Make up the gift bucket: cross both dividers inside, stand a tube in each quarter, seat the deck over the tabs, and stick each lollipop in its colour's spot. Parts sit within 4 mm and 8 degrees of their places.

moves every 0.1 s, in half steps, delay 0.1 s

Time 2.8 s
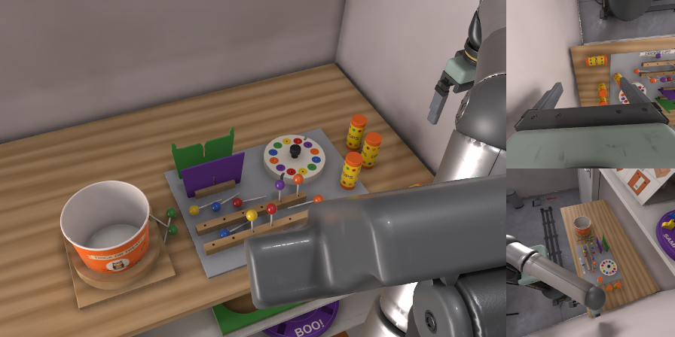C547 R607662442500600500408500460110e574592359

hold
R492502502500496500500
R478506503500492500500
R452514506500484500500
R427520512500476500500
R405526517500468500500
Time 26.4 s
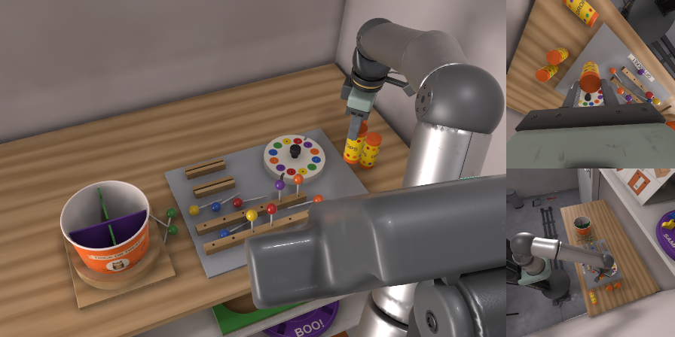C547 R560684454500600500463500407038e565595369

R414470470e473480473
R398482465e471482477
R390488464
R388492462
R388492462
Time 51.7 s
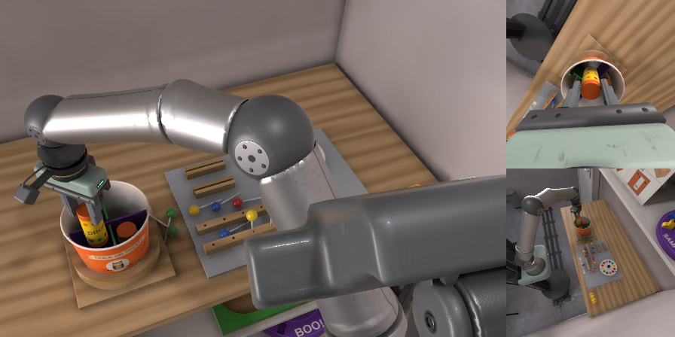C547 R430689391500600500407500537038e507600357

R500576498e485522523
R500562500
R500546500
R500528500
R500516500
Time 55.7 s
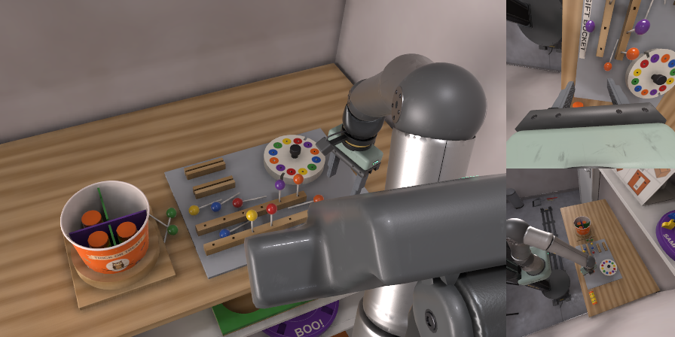C547 R561705433495600497441499581062e558591363

R612518536500514500500e550528536
R614518534500514500500
R614518534500514500500
R606518533500514500500
R594524527500512500500
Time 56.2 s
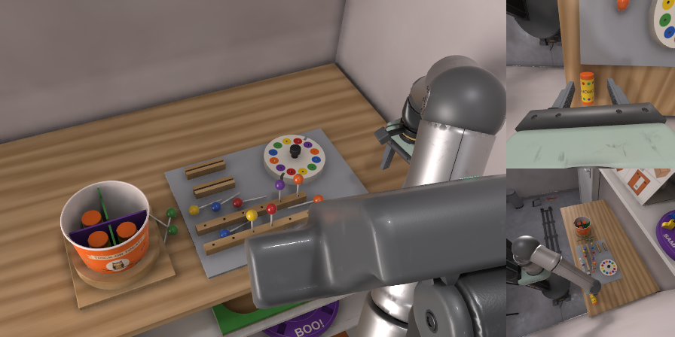C547 R592710442494600497452500588062e571600374

R571534522500510500500
R545542516500506500500
R522544507
R506538502
R500526502
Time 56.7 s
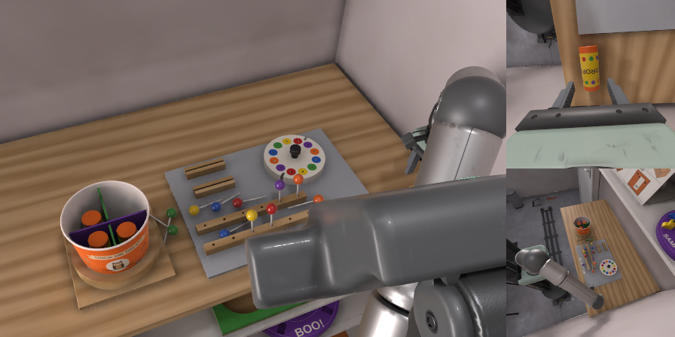C547 R604721446493600497457500590062e578609381

R500516500
R500506500
hold
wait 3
R500508500
R500518500
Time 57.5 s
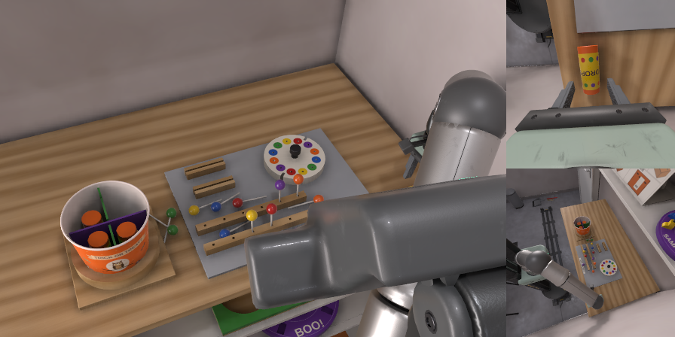C547 R604723446494600497456500590062e578610382

R500530500
R500538500
R500534500
R500522500500500500469
R500510500
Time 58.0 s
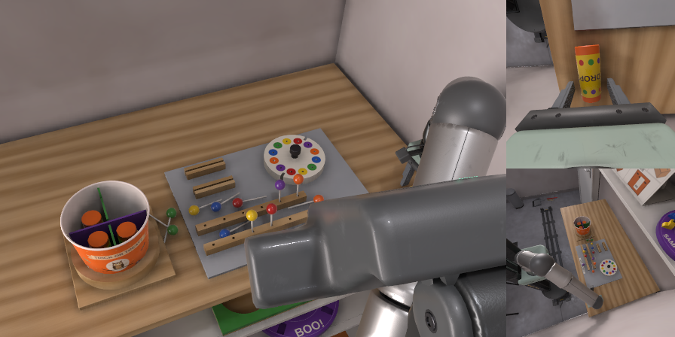C547 R604731446494600497456500590062e580614385

hold
hold
R500498500
R500490500500500500492
R500478500
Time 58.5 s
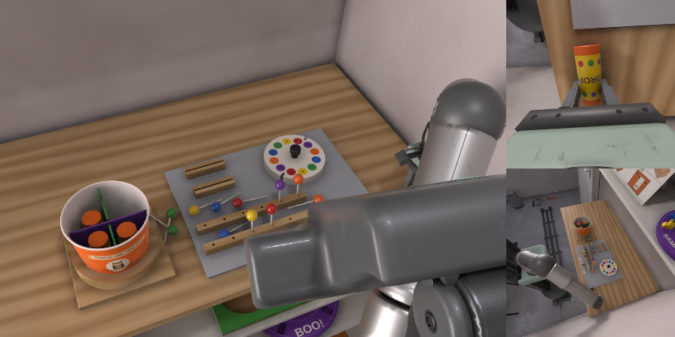C547 R604731446494600497456500590038e580614385

R500464500504498498500
R500454500510494495500
R498456500520490493500
R498464500527486489500
R498474500531482486500
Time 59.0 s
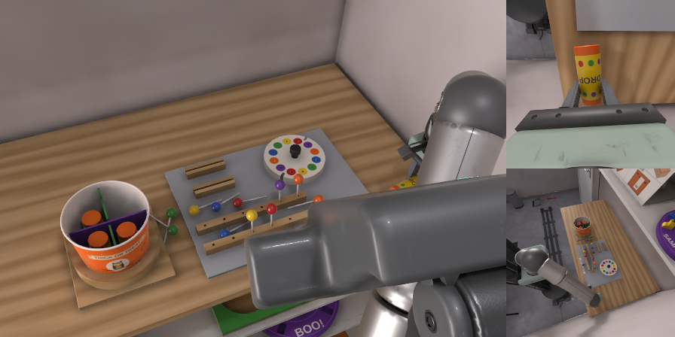C547 R603721446499599511450490586038e577604376

R498478500535480484500
R498480500537480482500
R498480498537480482500
R496480500535482480500
R498480500535482478500
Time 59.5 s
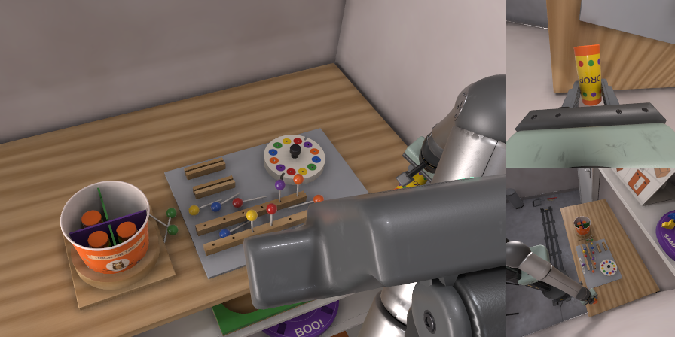C547 R603715446510589544432474568038e578595363

R496478500537482476500
R498478498537484476500
R496480498535484474500e513498485
R496484498535484474500e508504502
R494490496535486472500e511512513
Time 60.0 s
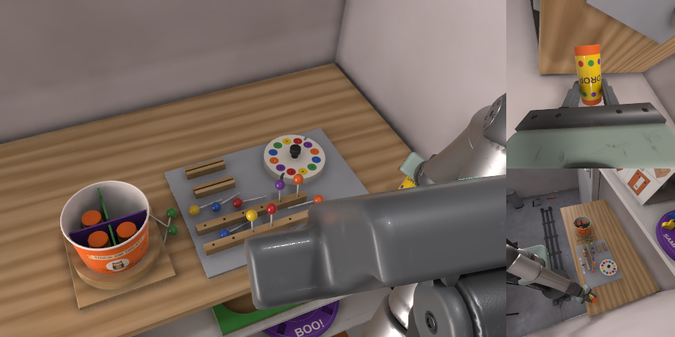C547 R602710446519565573416473546038e583594357

R494494494535490470500
R494496494533490470500
R496498492532492468500
R493500490534494468500
R493500490534494468500
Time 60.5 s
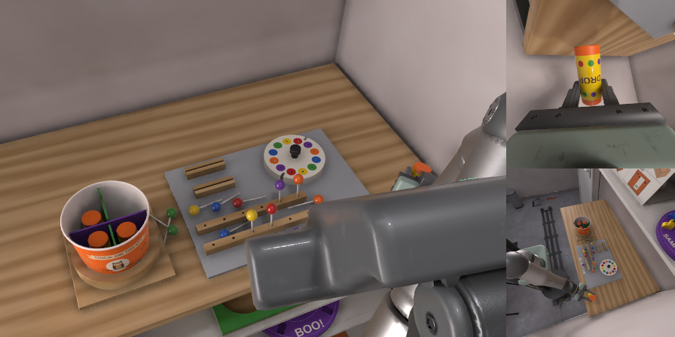C547 R600709443526532591406487532038e588603368

R493504490531496470500
R494510492525498477500
R496516494517498483500
R498518496511498489500
R498518498
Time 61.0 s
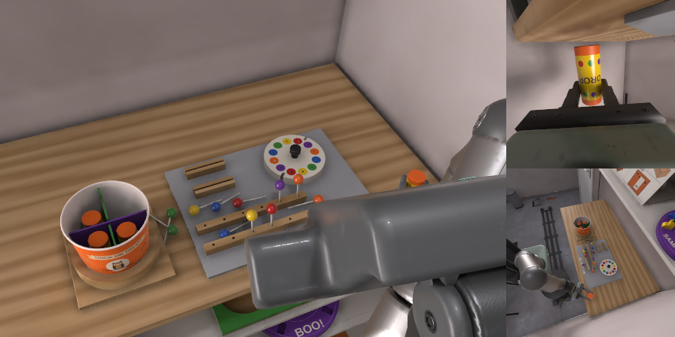C547 R598712441527508596404500527038e595618381

R500514500
hold
hold
hold
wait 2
R500502500
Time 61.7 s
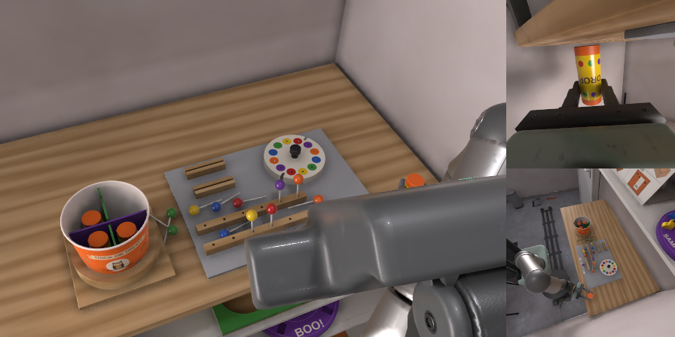C547 R598714441527507596404500527038e595620382

R500506500
R500510500
R500510500
R500508500
R500506500500500500522
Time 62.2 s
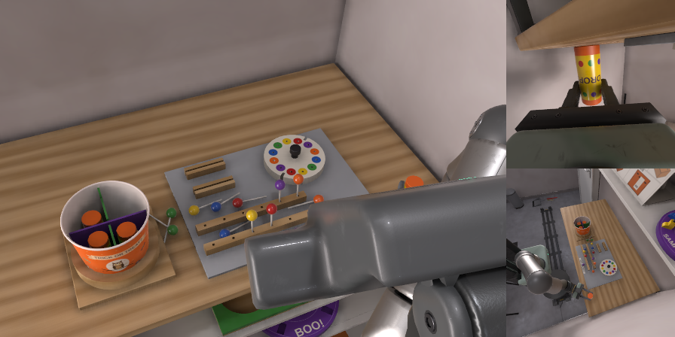C547 R598716441527507596404500527038e596623384

R500504500
hold
hold
hold
R500500500496500500500
R500498500490500503500
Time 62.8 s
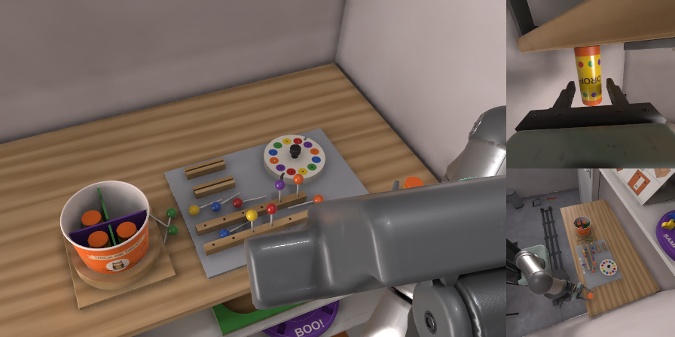C547 R598717441527508596404500527060e596623384

R500494500480500505500
R500494500472500507500e476434457
R498492498464500510500
R500492496461500512500
R498490496459500512500
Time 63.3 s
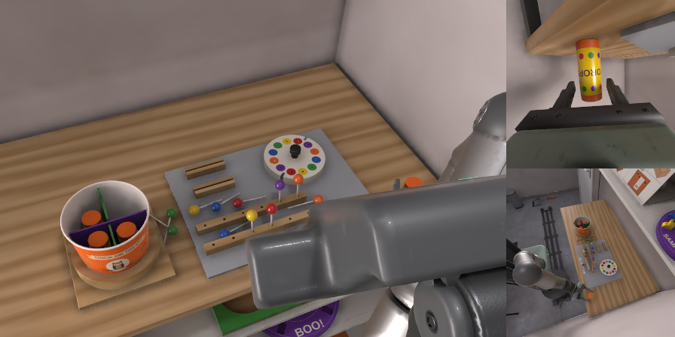C547 R598715441525536590404500527060e588605372

R498492496457500512500
R498490494457500512500
R498490492457500512500
R498490492457500512500
R498490494457500512500
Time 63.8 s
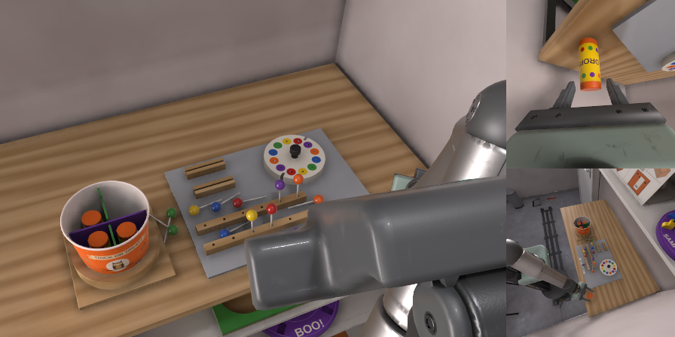C547 R598712439519571568404500527060e576591357

R500492496457500512500
R500492498457500514500
R498492500457500514500
R500494502457500512500
R500494504459500512500
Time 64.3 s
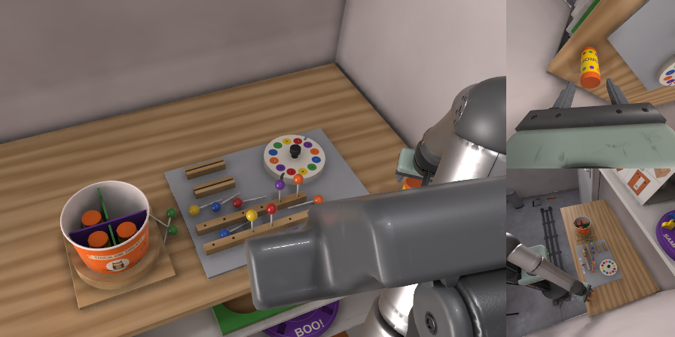C547 R598710439509594534404500527060e572591358

R502492502459500512500
R500490500462500510500
R498492502468500508500
R500494500476500507500
R502498500486500505500
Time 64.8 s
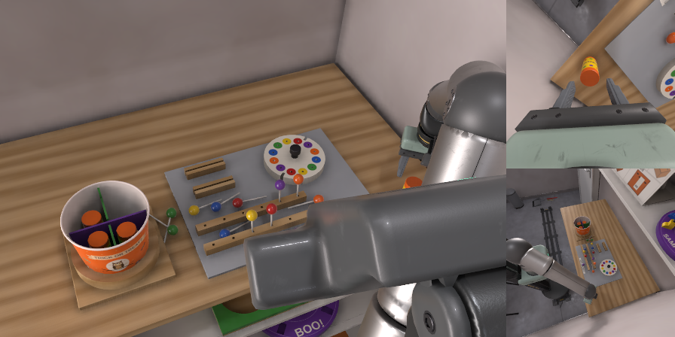C547 R598707440501600503404500527060e574597368

R500500500494500502500
hold
hold
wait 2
R500512500
R500524500
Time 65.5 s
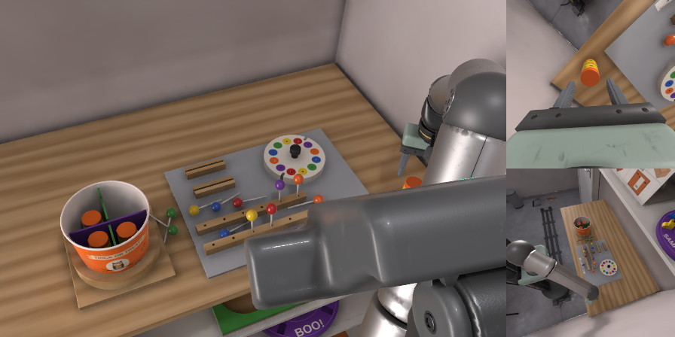C547 R598707440500600500404500527060e575598369

R500530500
R500528500500500500474
R500516500
hold
R500504500
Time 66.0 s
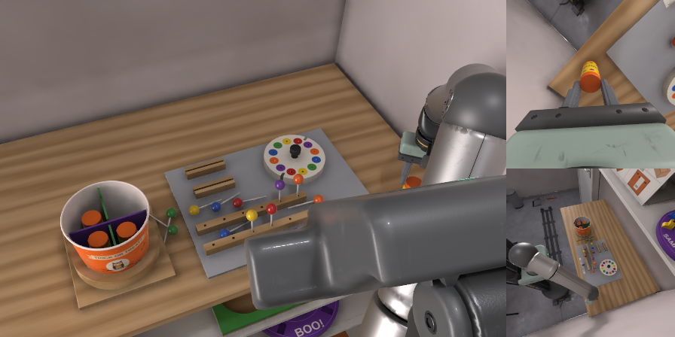C547 R598713440500600500404500527038e576600371

R500502500
R500492500500500500495
R500478500
R500452500
R500430500
R500414500
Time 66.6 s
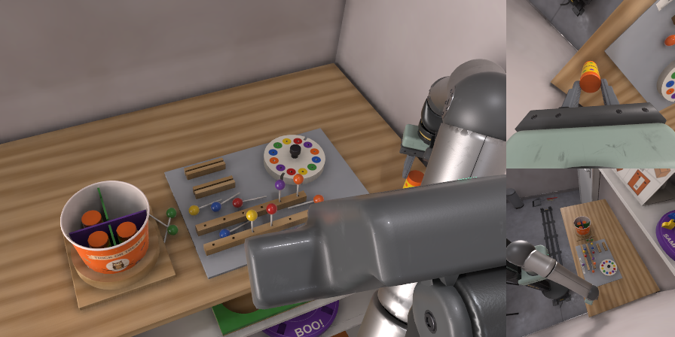C547 R598703440500600500404500527038e574596367

R498408500
R486414499
R470426496
R443446491
R419464486498502500500
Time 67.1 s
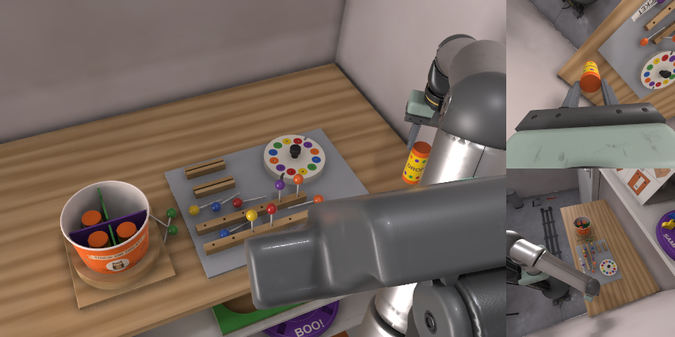C547 R591682439500600500404500527038e568590358

R397480483
R387488482500502500500
R383492480
R381492480500502500500
R381492482
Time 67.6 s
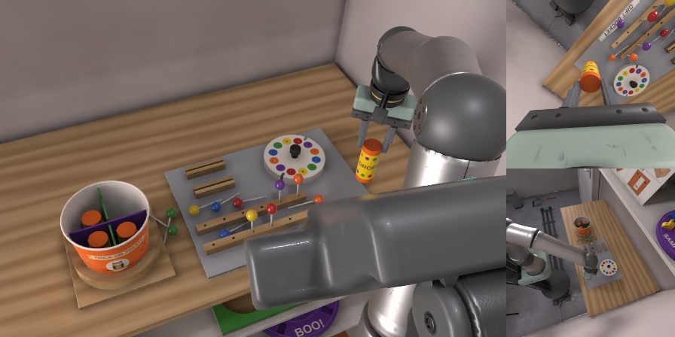C547 R560678434500600500404500529038e557585350

R383492482500502500500
R383492480
R381492480500502502500
R381490482500504502500
R383490482
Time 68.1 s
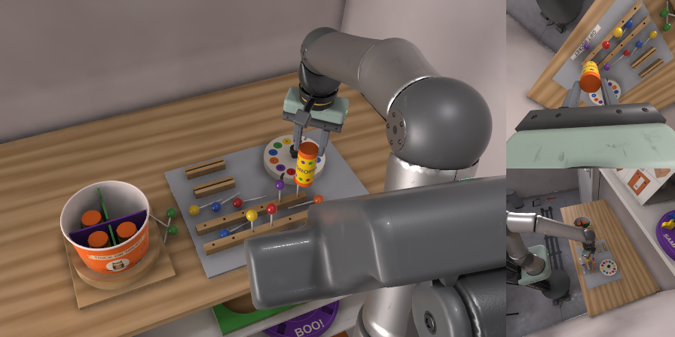C547 R527676428500600500405500532038e549584347

R383492482
R381492480500502500500
R381492480e475508521
R383492482500502502500
R385492482
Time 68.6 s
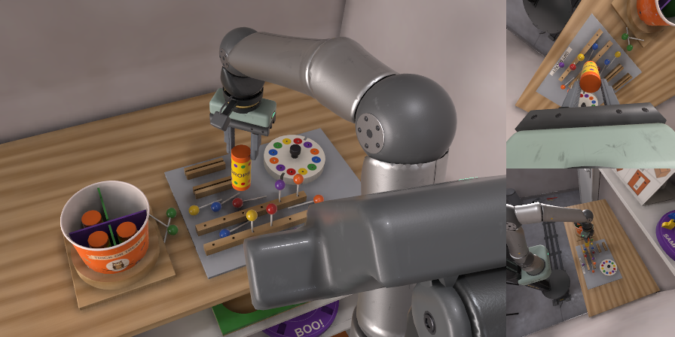C547 R494674423500600500406500533038e541586351

R381492480500502500500
R381492482
R383494482500502500500
R381496480500502502500
R383498480500502502500
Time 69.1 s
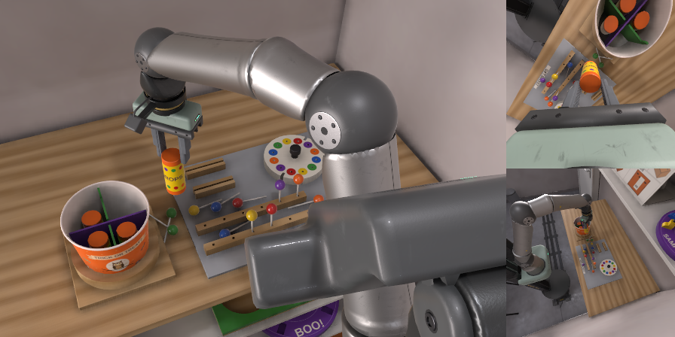C547 R461672417500600500406500535038e527592359

R393500483
R407502485500502500500
R433504489
R460502494
R482500497
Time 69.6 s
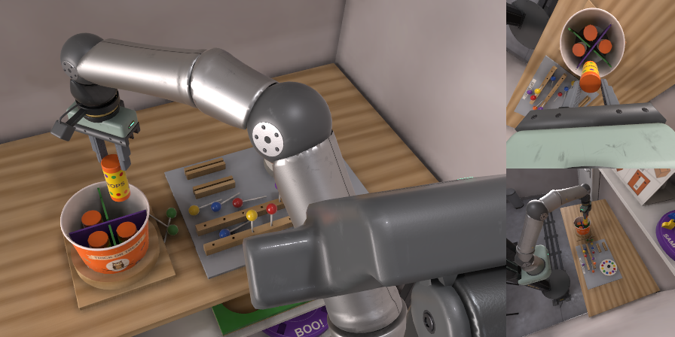C547 R439672413501600500407500537038e514600364

hold
hold
hold
hold
R500510500
R500526500
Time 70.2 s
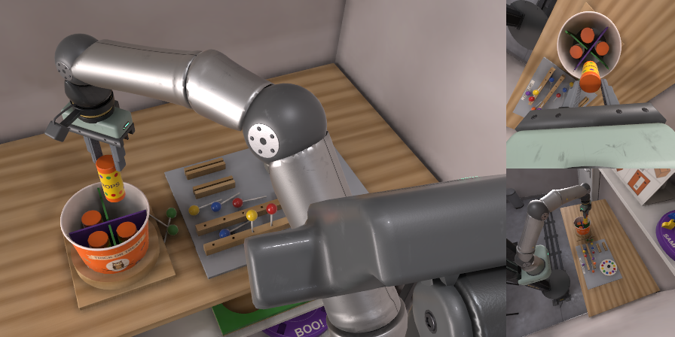C547 R439673413500600500407500536038e513600364

R500548500
R500566500e499512516
R500576500
R502582500
R500580500
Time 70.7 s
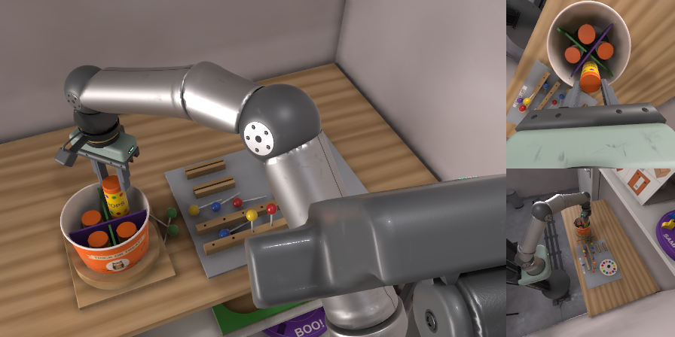C547 R439692413500600500407500536038e511604368

R500578500
R500562500
R500546500
R500528500
R500516500
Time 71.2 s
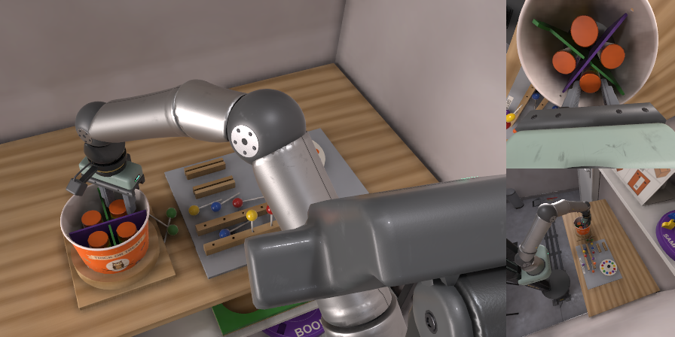C547 R439707413500600500407500536038e508608371

hold
hold
R500500500500500500510
R500500500500500500505
hold
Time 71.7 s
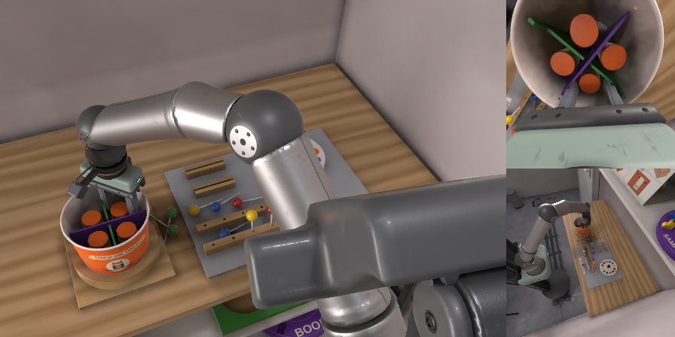C547 R439708413500600500407500536043e508609371

hold
hold
R500488500
R500474500
R500450500
R504434502
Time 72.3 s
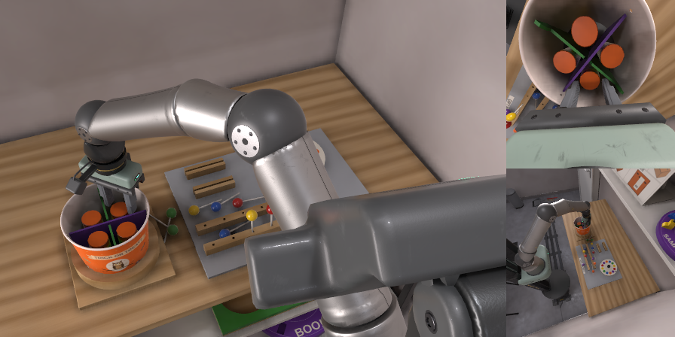C547 R439702413500600500407500536043e509606369

R519432511
R535442522
R558464537
R579488550e549484512
R593504559e553490517
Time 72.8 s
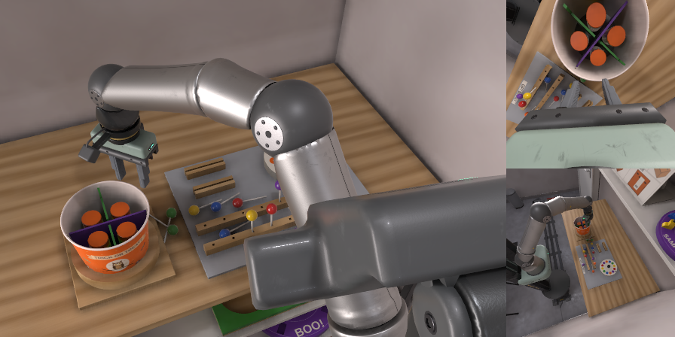C547 R451689421500600500407500536043e519601368

R601510563500502500507
R601514561
R599516563
R601516565
R601516565
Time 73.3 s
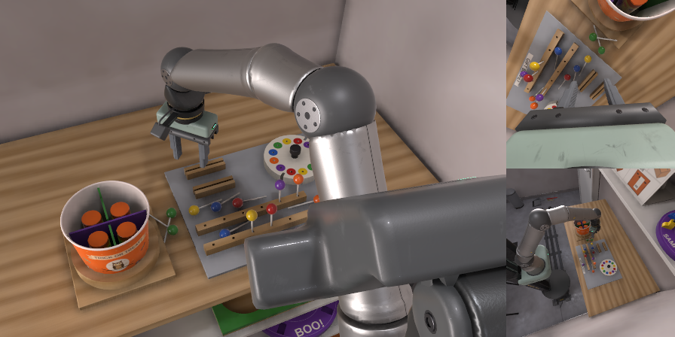C547 R479693439500600500407500537050e531600373

R601518563
R603520565
R603520565e546518534
R601520563e546522534
R601518563e542526534
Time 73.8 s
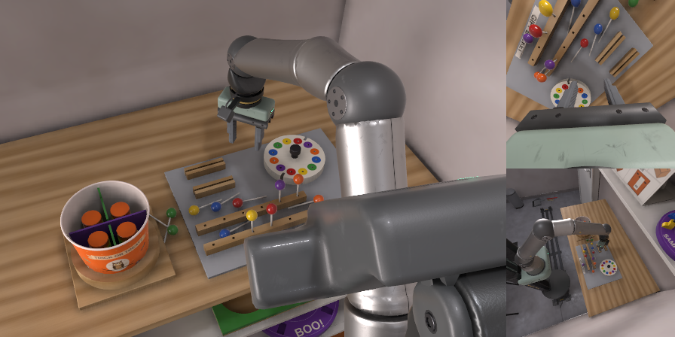C547 R507698457500600500407500537050e543604381

R601520563
R593524559
R579528550
R556536535
R537546522
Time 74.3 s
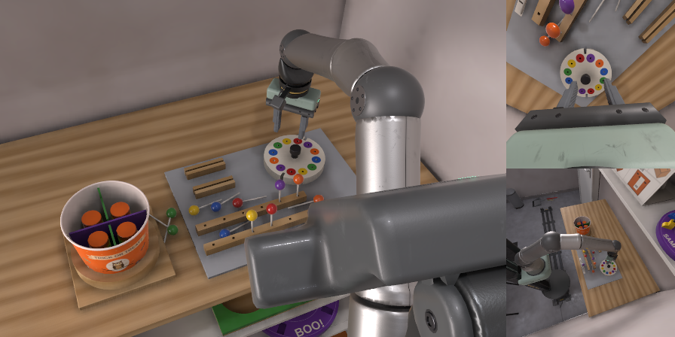C547 R530706471500600500407500537050e552613390

R517550511
R504546504
R498534498
R498520498
R500510500
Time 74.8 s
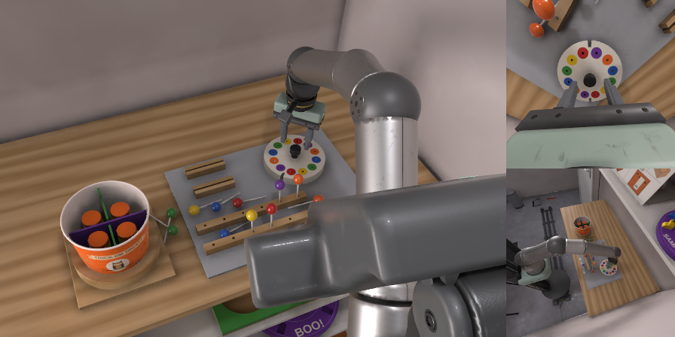C547 R532716472500600500407500537050e552617394

hold
hold
hold
hold
R500512500
R502524500
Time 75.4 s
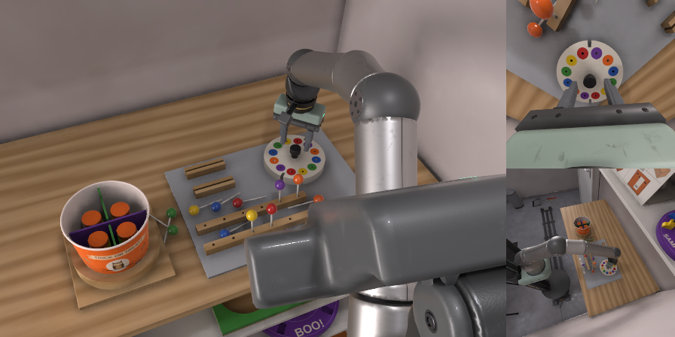C547 R533718473500600500407500537050e552618394

R502530502
R502526502500500500460
R502516500500500500460
R500506500500500500460
R500500500500500500490
